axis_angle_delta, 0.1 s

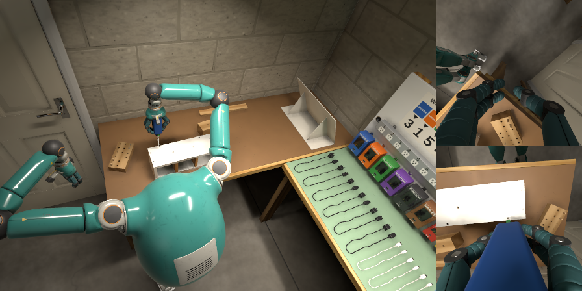R 416 -90 277, -1 -1 -100, 17 99 -1, 35, tips 0 -26 145, 12 25 147, -12 27 146. L 358 337 177, 1 0 -100, 84 54 1, 14, tips 0 16 146, 12 -15 147, -12 -15 147. Base. Camera -427 189 1234, 50 -40 -77, -50 -86 12

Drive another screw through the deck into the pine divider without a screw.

right position: 3.5 3.6 -0.2; rotation: 0.33 -0.94 0.12 0.3; gripper: 2.1; thumb: 0.0 3.5 -1.7; index: 0.0 -2.8 -1.1; middle: 0.0 -3.0 -1.2
left position: 0.0 0.0 0.0; rotation: -0.99 -0.15 -0.01 0.1; gripper: 1.4; index: 0.0 0.0 0.0; middle: 0.0 0.1 0.0
base: 0.0 0.0 0.0
